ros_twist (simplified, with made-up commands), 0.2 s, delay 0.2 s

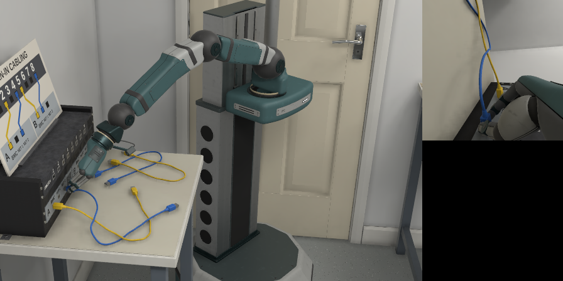R 7 -814 59, -50 -41 -76, 61 -79 2, 1, tips 18 36 124, 16 59 125, 7 46 63. Base. Camera 1285 -1706 949, -59 68 -44, 75 66 1

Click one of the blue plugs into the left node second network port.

twist: {linear: {x: -0.003, y: -0.006, z: 0.001}, angular: {x: 0.44, y: 0.18, z: 0.17}}
gripper: {position: 0.000}
thumb: {thumb_x: 0.000, thumb_y: 0.000, thumb_z: 0.000}
index: {index_x: 0.000, index_y: 0.000, index_z: 0.000}
middle: {middle_x: 0.000, middle_y: 0.000, middle_z: 0.000}
cmd_vel: {linear: {x: 0.000, y: 0.000}, angular: {z: 0.00}}
